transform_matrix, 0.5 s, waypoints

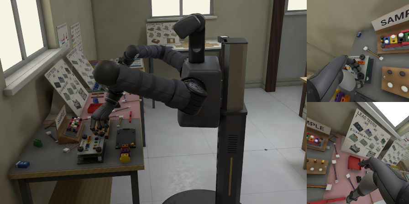R 489 -226 172, 0 0 -100, 97 -26 0, 96, tips 15 -12 123, 21 106 124, 4 106 125, -13 107 122, -28 104 102. L 472 135 74, 0 0 -100, -62 -78 0, 28, tips 15 -25 124, 24 -68 125, 7 -69 125, -10 -40 66, -21 -39 60. Base. Camera 35 1300 659, 15 -92 -35, -99 -15 -4
right matrix: 0.261 0.965 -0.001 0.489 0.965 -0.261 0.004 -0.226 0.004 -0.002 -1.000 0.172; gripper: 0.096; thumb: 0.015 -0.012 0.123; index: 0.021 0.106 0.124; middle: 0.004 0.106 0.125; ring: -0.013 0.107 0.122; little: -0.028 0.104 0.102
left matrix: 0.783 -0.622 0.002 0.472 -0.622 -0.783 0.000 0.135 0.002 -0.001 -1.000 0.074; gripper: 0.028; thumb: 0.015 -0.025 0.124; index: 0.024 -0.068 0.125; middle: 0.007 -0.069 0.125; ring: -0.010 -0.040 0.066; little: -0.021 -0.039 0.060
base: 0.000 0.000 0.000

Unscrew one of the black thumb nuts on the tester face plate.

right matrix: 0.261 0.965 0.000 0.489 0.965 -0.261 0.004 -0.226 0.004 -0.001 -1.000 0.172
left matrix: -0.197 -0.980 0.001 0.472 -0.980 0.197 0.006 0.136 -0.006 0.000 -1.000 0.073; gripper: 0.022; thumb: 0.015 -0.030 0.124; index: 0.024 -0.063 0.125; middle: 0.007 -0.065 0.125; little: -0.022 -0.039 0.060
